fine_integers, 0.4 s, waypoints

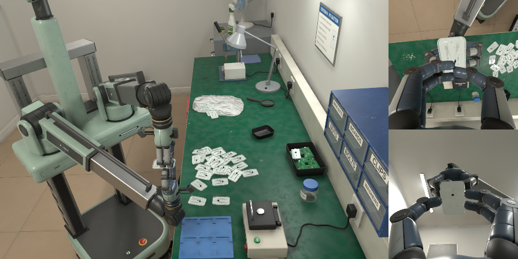R 650 8 1100, 0 0 100, -71 71 0, 38, tips 0 -28 130, 12 26 131, -12 26 131. L 660 16 1104, 0 0 -100, -60 80 0, 0, tips 0 9 129, 12 -6 131, -12 -4 130. Camera 1337 -422 1738, -65 53 -54, 67 73 -9
65038,797,109973,-16,-44,7828,3771,0,-2846,13035,1151,2638,13075,-1152,2632,13074,66049,1596,110394,10023,-29761,0,0,0,866,12925,1151,-571,13079,-1152,-412,13001

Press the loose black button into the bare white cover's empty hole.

65037,796,109983,-19,-44,7828,2266,0,-1672,12427,1152,1675,12668,-1151,1788,12743,66047,1559,110385,10024,-29761,0,649,0,1330,12908,1152,-1172,13063,-1151,-1161,13049
